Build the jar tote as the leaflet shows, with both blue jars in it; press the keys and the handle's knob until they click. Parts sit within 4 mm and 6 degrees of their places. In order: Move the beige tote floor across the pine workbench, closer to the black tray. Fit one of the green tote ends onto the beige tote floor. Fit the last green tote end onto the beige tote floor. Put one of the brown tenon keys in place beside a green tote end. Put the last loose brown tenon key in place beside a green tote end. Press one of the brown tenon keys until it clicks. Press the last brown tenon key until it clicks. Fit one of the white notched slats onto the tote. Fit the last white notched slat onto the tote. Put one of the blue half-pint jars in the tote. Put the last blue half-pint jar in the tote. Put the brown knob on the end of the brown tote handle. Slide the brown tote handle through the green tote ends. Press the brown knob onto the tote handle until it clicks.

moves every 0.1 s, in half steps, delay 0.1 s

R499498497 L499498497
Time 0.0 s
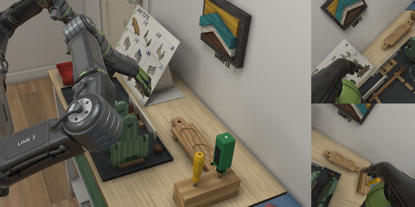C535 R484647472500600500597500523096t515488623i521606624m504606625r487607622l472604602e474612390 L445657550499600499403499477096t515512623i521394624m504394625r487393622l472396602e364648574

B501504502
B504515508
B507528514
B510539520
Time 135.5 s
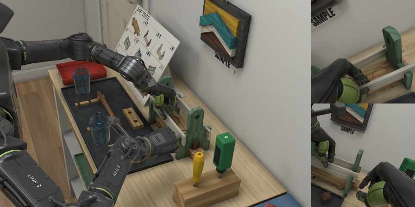C535 R514697470518584552583459537000t515537624i516557625m506543574r490540566l479539560e463657363 L516702516511598483413501451003t515463624i524447626m506445625r490457556l478458551e436663569

L497504501
L497510501
L497514503t503479492
L497512503
L497508501
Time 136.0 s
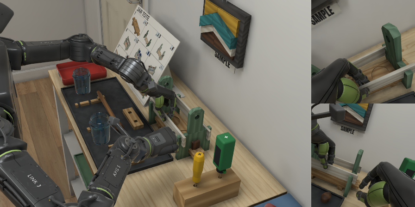C535 R514697470518584552583459537000t515537624i516557625m506543574r490540566l479539560e463657363 L516704516511598483413501451003t515463624i524447626m506445625r490457556l478458551e436664569

L497502501
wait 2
Lt502489497i499506498m500505498
Lt501500500i500501500m500501500
Lt500502500i500498500m500498500
Lt500504500i500496500m500496500
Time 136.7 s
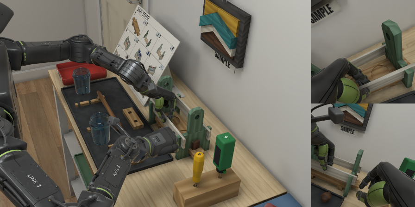C535 R514697470518584552583459537000t515537624i516557625m506543574r490540566l479539560e463657363 L516706516511598483413501451005t515465625i524446627m506444626r490457556l478458551e436665569

Lt500509500i499487499m500489500r500501502l500501501
Lt500510500i499488499r500500504l501503503
Lt500504500m500494500r500501503l501502505
Li500498500r500502506
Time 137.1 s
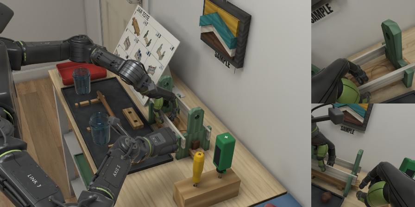C535 R514697470518584552583459537000t515537624i516557625m506543574r490540566l479539560e463657363 L516706516511598483413501451025t514474625i523434626m506434626r490458559l478461553e436665569

Ll500500502
Lt501499500r500501505l500500502
Lr500500502
Lr500500502l501500502
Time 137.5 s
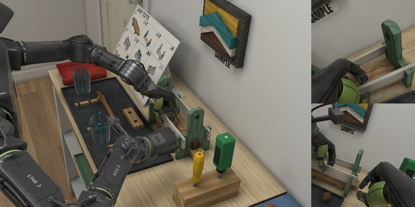C535 R514697471518584552583459537000t515537624i516557625m506543574r490540566l479539560e463657363 L516706516511598483413501451025t515473625i523433626m506433626r490460565l478461557e436665569

hold
Ll500500502
hold
Rt500498501i500502501m500500501 Ll500500501
Rt500488502i499514503m499501509
Rt500471502i502531502m498514534
Rt500460499i505532500m499542546
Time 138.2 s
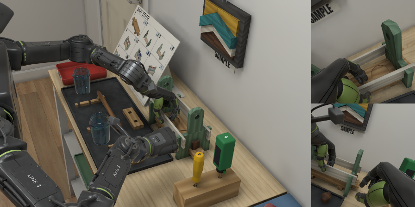C535 R514697470518584552583459537011t515530626i516567628m506543581r490540566l479539560e463657363 L516706516511598483413501451024t515473625i523433626m506433626r490460566l478461559e436665569

Rt500464496i505529497m500554537
Rt500478496i506519497m502545515
Ri504512498m502524502
Rm501510499
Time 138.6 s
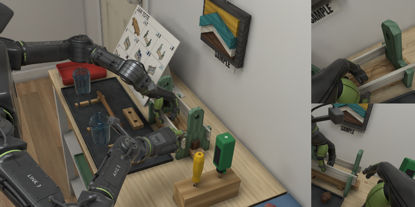C535 R514697470518584552583459537096t515489623i523603625m506600626r490540566l479539560e463657363 L516706516511598483413501451024t515473625i523433626m506433626r490460566l478461559e436665569

Rm500504499
hold
Rt500510502i500495501m500495500 L497494501t500505500i500495500m500495500
L497478501t500517500i500483500m500483500
R499498502i500497500m500495500 L496458501t500528500i500474500m500475500
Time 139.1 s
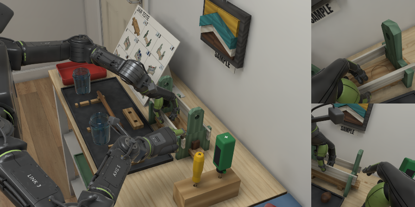C535 R514697470518584552583459537096t515490623i524602625m506605625r490540566l479539560e463657363 L516706516511598483413501451027t515474625i523432626m506432626r490460566l478461559e436665569

Ri500502499m500495500 L492448499502506501500t500524499i500477499m500477499e503468505
R497498503i500503498 L485446501504512499500m500487499
R485496512494498498500i500504498m500497500 L457452509509520499500
R473496525487494496500t500502500i500507498m500499500 L427460518511528499500t500501500
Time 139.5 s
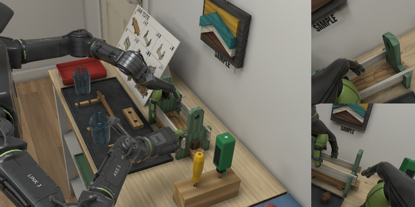C535 R514697471518584552583459537084t515497625i523595627m506598625r490540566l479539560e464657363 L515696516510598484411502455082t515501624i523405625m506405625r490460566l478461559e436659570

R453496548480492491500t500509501i500504499m500496500r500500498l500500498 L408470529511530499500
R436494565475490487500t500499500i501503498m500499500r499500500l501500500 L401482539509530499500
R427492573471488486500m500501500r500500501e561488577 L403496550508528501500e417492572
R426490572468488487500i501503498m500502500r500500501l500500501e564478593 L409504558508526501500
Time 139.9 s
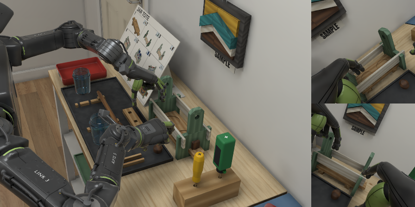C535 R505697479520589541578460547079t515502625i523597627m506595625r490540565l479539559e470657371 L497690522509599490404506474084t515503624i524404625m506404625r490460566l478461559e425657583

R424482572468488489500i500504498e562470611 L417510567508524501500
R420476570468488494500i500504498e556460624 L420514575508524501500
R417476565466488499500t500499500i500506498 L426514579510522501500
R417476561467490504500t500507501i500505499m500496500r500500499l500500499 L429510582510520501500
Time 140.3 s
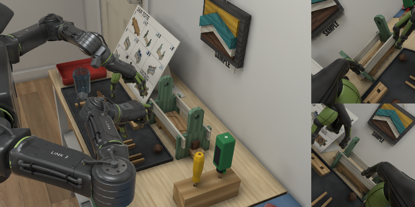C535 R489694494524595522571467563084t515497625i523595627m506596625r490540566l478539560e483651394 L479692536508600495400507493084t515502624i523404625m506404625r490460566l478461559e403656597

R415482558470492509500t501516501i500501500m500492500r500500497l501500497 L431508580509520503500
R414488556471494511500t501520501i500496501m500490500 L431502580509520503500
R419494549473496512500t500493499i500502499m500504500r500500501l500500501 L430498578510520501500
R427500541477496513500i501503498l500500502 L428496577510520501500
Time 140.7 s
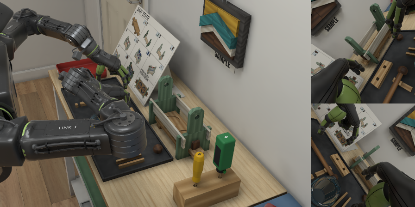C535 R471691506519598500568487573066t515511626i523596627m506589625r490540564l479539557e487642422 L464694554506600501401506509084t515502624i523404625m506404625r490460566l478461559e376654603

R448508529484498510500i501504498e487488571 L427492575510522501500
R470514515492500506500t500495499i500504498 L429490575510522501500
R488522504497500503500i500504498 L429490575512522502500
R496526499i500504498 L427490573512522502500
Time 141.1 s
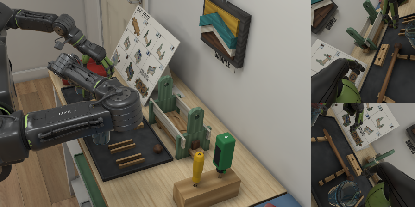C535 R460692513513598487567501574083t515498625i523595627m506596625r490540566l479539559e485639439 L448693572506600507403504525084t515502624i523404625m506404625r490460566l478461559e351649600

R501516498t500504500i500507498m500498500 L431488570512522502500
R499504497t500511501i500503499m500494500r500501498l500500498 L437490563510520501500e440492470
R499500497t501518501i500498500m500491500r500500497l501500497 L453498546508516501500e459500478
Rt500495500i501501499m500503500r500500501l500500501 L470506528506510502500
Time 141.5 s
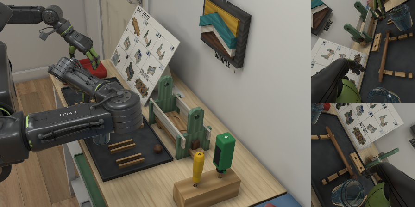C535 R459696513512598487567502574078t515502625i523597627m506594625r490540565l479539559e485642439 L434691587507599514408501540084t515502624i523404625m506404625r490460566l478461559e334645593

Rt500489499i501503498r500500502l500500502 L485518512
Ri501504498r500500502 L496526501
Ri500505498 L501518498
Ri500504498
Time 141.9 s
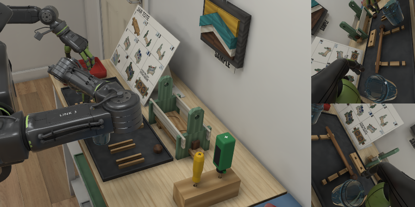C535 R459696513512598487567502574081t515498625i523592628m506596625r490540566l478539560e485642439 L430695591507599515410500544084t515502624i523404625m506404625r490460566l478461559e331645591

Ri500506498
Ri501504498
Ri501505498
Ri500503498
Ri500505498 L502498494
R501498496i500504498
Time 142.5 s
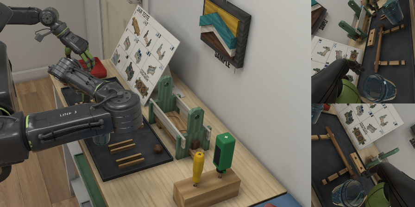C535 R459696513512598487567502574082t515497625i523592628m506596625r490540566l478539560e485642439 L430695591507599516410500544084t515502624i523404625m506404625r490460566l478461559e331645591

Ri501506498 L502498494
R499498496i501504498
Ri501505498
Ri500503498
R499502497i500505498 L499502497
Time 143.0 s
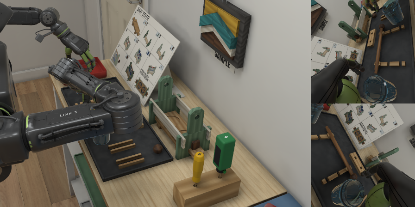C535 R459696512512598487567502574082t515497625i524593628m506596625r490540566l478539560e485642439 L430696591507599516410500544084t515502624i523404625m506404625r490460566l478461559e332645591

R499512496499500497500i500503498 L499512497500502500500
R499522496i500505498 L499520497
R501524496i500504498 L501524498
R501524496501500498500i501506498 L501524498
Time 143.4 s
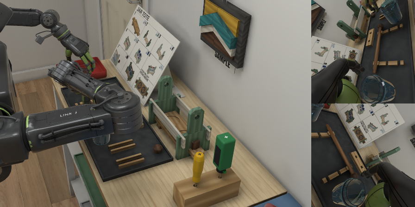C535 R459699512513598486567501574082t515497625i523592628m506596625r490540566l478539560e485643439 L430698591507599515410500544084t515502624i523404625m506404625r490460566l478461559e332645591

R499522497i501503498 L501522498
R499516497i501505498 L499516497
R499506497i500503498 L499508497
Ri500505498
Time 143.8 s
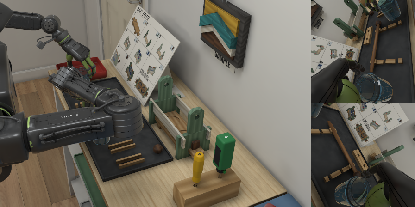C535 R459704512514598487567501574082t515497625i524592628m506596625r490540566l478539560e485646440 L430703591507599515410500544084t515502624i523404625m506404625r490460566l478461559e332645592

R499498497i500504498
Ri501506498
Rt500504500i500507498m500495500 Lt500494500i500506500m500506500
hold
Rt500504500i500506498m500495500 Lt500495500i500506500m500505500
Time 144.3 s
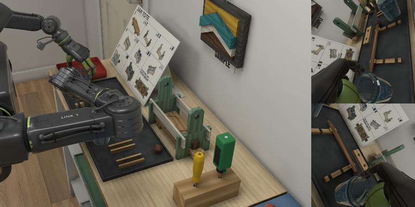C535 R459704512514598487567501574079t515500625i523594628m506594625r490540566l478539560e485646440 L430704591507599515410500544077t515499624i523407625m506407625r490460566l478461559e332645592

Rt500504500i501505498m500495500 Lt500495500i500506500m500505500
Rt500504500m500495500 Lt500495500i500506500m500505500
Rt500504500i501507498m500495500 Lt500495500i500506500m500505500
Rt500504500i500509498m500495500 Lt500495500i500506500m500505500
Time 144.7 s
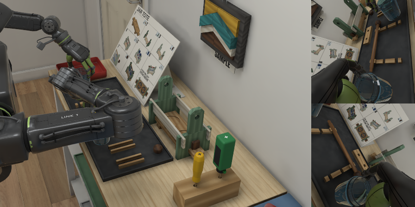C535 R459704512514598487567501574072t515504625i524595627m506587625r490540566l478539560e485646440 L430704591507599515410500544065t515494624i523414625m506414625r490460566l478461559e332645592

Rt500504500m500495500 Lt500501500i500501500m500505500
Rt500504500m500495500 Lt500501500m500505500
Rt500499500i500501500m500499500 Lt500492500i500503500m500502500r500500499
Rt500506500i500496501m500497499r500500499l500500499 Lt500483499i500507500m500504499r500500497l501499498
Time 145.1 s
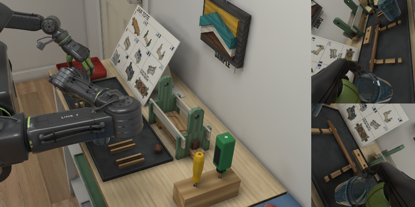C535 R460704512514598487567501574072t516507625i524604625m506584626r490540566l478539560e485646440 L430704591507599515410500544063t515495624i524416625m506418625r490460566l478461559e332645592

Rt500514499i500492502m500493498r500500497l501500497 Lt501476498i499511500m500508499
Rt501521498i500490502m500490498 Lt501478498m500509498r500500497l501500497
Rt501519498m500489498r500500497l501501497 Lt501478498i499512499m500511498r500500497l500500498
Ri500499500m500485498r500500497 Lm500512498r500500497l500500498
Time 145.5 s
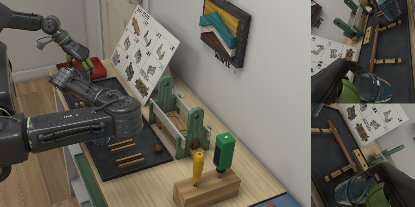C535 R459704512514598486567501574062t516511624i523591628m506585625r490540563l479539557e485646440 L430704591507599515410500544059t515491624i524417626m506417625r490460563l479461557e332645592

Rt500518498r500500497l500500498 Lr500500497l500500498
Rr500500497l500500498
Rl500500498 Lm500511498r500499497l500499498
Rr500501497l500501498
Lt502478497r500499498l500499498
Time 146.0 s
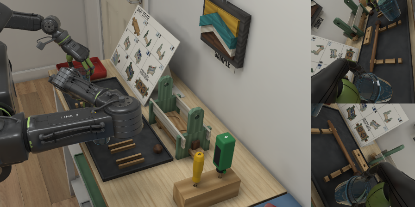C535 R459704512514598487567501574062t516511624i523590628m506585626r490540559l479540554e485646440 L430704591508599515410500544059t515491624i524418625m506417625r490460559l479460554e332645591

hold
Rr500501499l500501499 Lr500499499l500499498
hold
R501494498 L501494498
R501482498m500485497r499501499l500500499 L501482498r499499499
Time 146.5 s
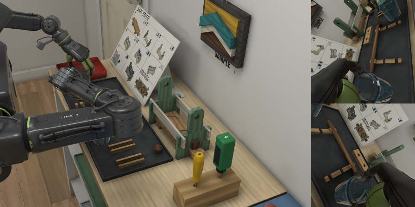C535 R459704512514598487567501574062t515511624i523590628m506585626r490542557l478541552e485646440 L430704591508599515410500544059t515491624i524418625m506417625r490458557l478458551e332645591

R501470498 L501470498500500500500
R499468497 L499466497
R499472497 L497472495
L499484496
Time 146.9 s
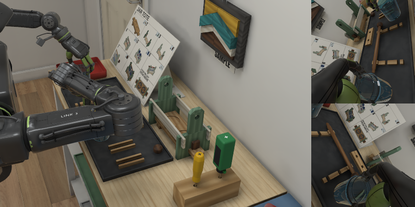C535 R460699512514598487567501574062t515511624i523590628m506585626r490542556l478541551e485644439 L430699591507599515410500544059t515491624i524418625m506417625r490458556l478458551e332645591

L499492497
R499498497
Re499494504
hold
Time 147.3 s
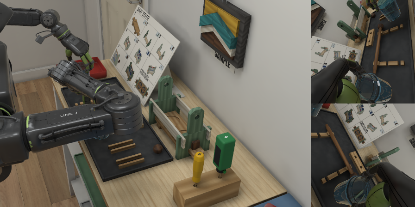C535 R460698512514598486567501574062t515511624i523590628m506585626r490542556l478541551e485643439 L430697591507599515410500544059t515491624i524418625m506417625r490458556l478458551e332645591

hold
R503484497 L502484494
R511472497 L507472492500498500500
R535466495 L523466476500494500500
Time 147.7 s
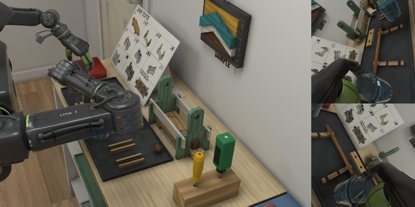C535 R460697512514598486567501574062t515511624i523590628m506585626r490542556l478541551e485642439 L430697590507599515410500544059t515491624i524418625m506417625r490458556l478458551e332644591

R559466492501500498500 L540466461498492499500
R583460492501500496500 L560462446498490499500
R595456493e503478453 L571458439498488499500
R597452499501500498500 L576458435498488499500
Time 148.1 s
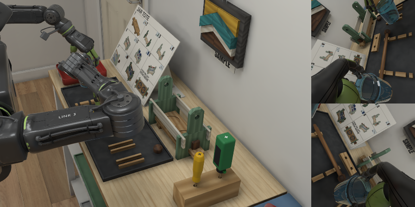C535 R471690511515598486567500574062t515511624i523590628m506585626r490542556l478541551e486639431 L439690583506599515408500539059t515491624i524418625m506417625r490458556l478458551e340646596

R596452502501500496500 L576458435499488497500
R598454503 L574458436501488498500e615510523
R601458502 L572456435501490498500e618502514
R603464500e499496496 L569458438500494500500e613494504
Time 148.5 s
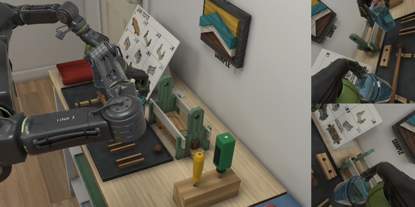C535 R493680512515598486567500574062t515511624i523590628m506585626r490542556l478541551e486635424 L455681570506599514405501531059t515491624i524418625m506417625r490458556l478458551e363650602

R604474497501498498500e499502496 L563460443500494500500
R604478492 L546468456501494498500
R602484490500498500500 L529476470501496498500
R592490490500498500500 L512488483
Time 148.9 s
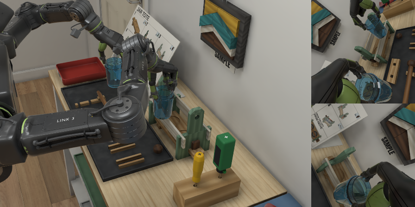C535 R516674512515598486566500575062t515511624i523590628m506585626r490542556l478541551e486635423 L469674559505599515403501526059t515491624i524418625m506417625r490458556l478458551e385648602

R578494492501498498500 L502494494
R551504492501498498500
R525518494
R508526496
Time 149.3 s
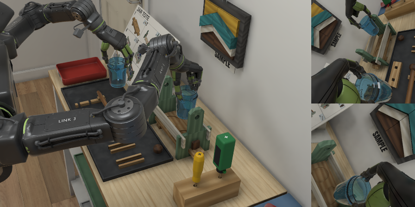C535 R533674510515598486565501576062t515511624i523590628m506585626r490542556l478541551e486637426 L471673557505599515403501525059t515491624i524418625m506417625r490458556l478458551e388648601

R501526496
R499518497
hold
hold
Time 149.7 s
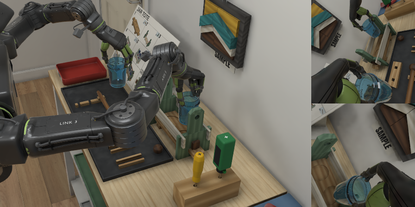C535 R534680510515598486565501576062t516511624i523590628m506585626r490542556l478541551e487641425 L471673557505599515403501525059t515491624i524418625m506417625r490458556l478458551e388648601

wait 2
R497496497
R497494497
L497496497
hold
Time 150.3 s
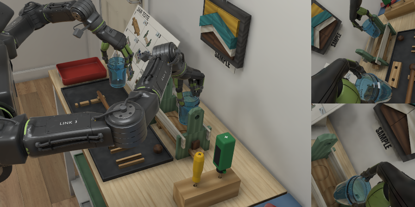C535 R534679510515598486565501576062t516511624i523590628m506585626r490542556l478541551e487641425 L471673557505599515403501525059t515491624i524418625m506417625r490458556l478458551e388648601

hold
hold
R493508496e501498503
R489522494
R491532495500500500500
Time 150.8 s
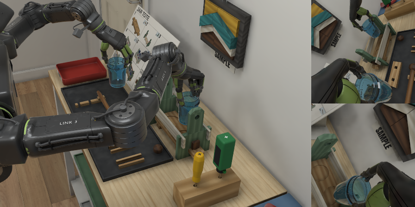C535 R534680510515598486565501576062t516511624i523590628m506585626r490542556l478541551e487640425 L471673557505599515403501525059t515491624i524418625m506417625r490458556l478458551e387648601

R495540496
R497544497
R497544497
R497538497
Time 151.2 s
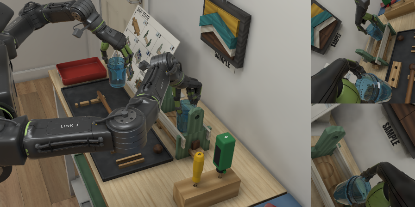C535 R533689510515598486565501576062t516511624i523590628m506585626r490542556l478541551e487645424 L471673557505599515403501525059t515491624i524418625m506417625r490458556l478458551e388648601

R499530497
R499522497
R499514497
R499504497500500500500
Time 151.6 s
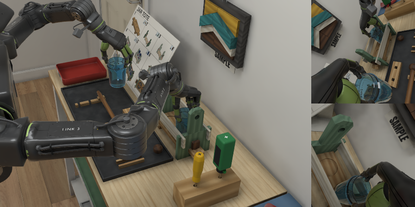C535 R533696510515598486565501576062t516511624i523590628m506585626r490542556l478541551e488649424 L471673557505599515403501526059t515491624i524418625m506417625r490458556l478458551e388648601

hold
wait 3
R497500497
hold
hold
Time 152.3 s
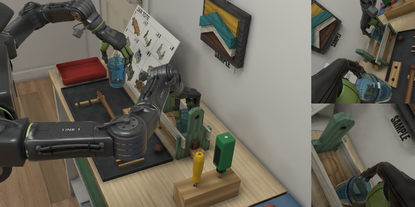C535 R533697510515598486565501576062t515511624i523590628m506585626r490542556l478541551e488649424 L471673557505599515403501525059t515491624i524418625m506417625r490458556l478458551e388648601

R499500497
hold
Rt500513499i500502500m500489498
Rt500504500i500501500m500496500
Rt500499500m500501500
Rt500497500i500501500m500503500
R499500497t500495500m500505500
Rt500486500i500507499m500511500r500500503l501499504
Rt500485499i500510497m500509499r500499504l500499503
